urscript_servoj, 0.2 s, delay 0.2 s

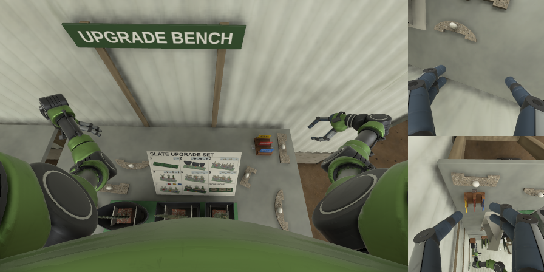R joints 52 38 42 52 -85 128, 506 -547 199, -5 57 -82, -99 -10 -1, 48, tips 0 -33 146, 12 32 147, -12 32 147. L joints 42 26 70 -22 -84 -126, 470 591 199, -4 -27 -96, -13 96 -27, 107, tips 0 63 145, 12 -62 147, -12 -62 147. Torso joints 813. Base. Camera 95 0 997, 43 1 -90, 2 -100 0
servoj([0.9010, 0.6564, 0.7322, 0.9074, -1.4820, 2.2309]) # right
rq_move(158) # right
set_thumb([0.000, -0.033, 0.146]) # right
set_index([0.012, 0.032, 0.147]) # right
set_middle([-0.012, 0.032, 0.147]) # right
servoj([0.7329, 0.4602, 1.2134, -0.3827, -1.4737, -2.2071]) # left
rq_move(38) # left
set_thumb([0.000, 0.063, 0.145]) # left
set_index([0.012, -0.062, 0.147]) # left
set_middle([-0.012, -0.062, 0.147]) # left
set_torso([0.813])
set_base([0.000, 0.000, 0.0000])

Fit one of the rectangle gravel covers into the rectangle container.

servoj([0.8036, 0.6854, 0.6715, 0.7800, -1.6435, 1.7972]) # right
rq_move(179) # right
set_thumb([0.000, -0.026, 0.144]) # right
set_index([0.012, 0.026, 0.145]) # right
set_middle([-0.012, 0.026, 0.145]) # right
servoj([0.7332, 0.4596, 1.2150, -0.3825, -1.4741, -2.2077]) # left
set_thumb([0.000, 0.062, 0.145]) # left
set_index([0.012, -0.061, 0.147]) # left
set_middle([-0.012, -0.063, 0.146]) # left
